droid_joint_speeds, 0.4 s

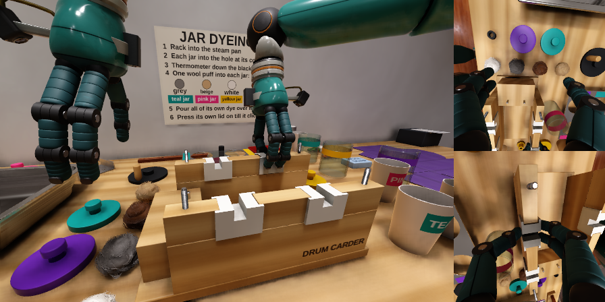R joints 91 51 -74 84 104 -96 -128, 475 -160 971, -23 1 -97, -97 -2 23, 21, tips 0 -19 145, 12 19 146, -12 20 146. L joints 106 48 -81 104 -81 92 79, 432 95 1024, 6 15 -99, 100 3 6, 114, tips 0 66 146, 12 -65 146, -12 -65 146. Torso joints 480. Base. Head -12 17. Camera 200 -19 1080, 93 -20 -30, -20 -98 0

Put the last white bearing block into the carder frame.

[0.03, 0.01, -0.05, 0.01, 0.02, 0.03, 0.00, 0.79, 0.000, -0.081, 0.039, 0.000, 0.066, 0.023, 0.000, 0.066, 0.023, 0.00, 0.00, 0.00, 0.00, 0.00, 0.00, 0.00, 0.10, 0.000, 0.000, 0.000, 0.000, 0.000, 0.000, 0.000, 0.000, 0.000, -0.001, 0.000, 0.000, 0.000, 0.00, 0.00]
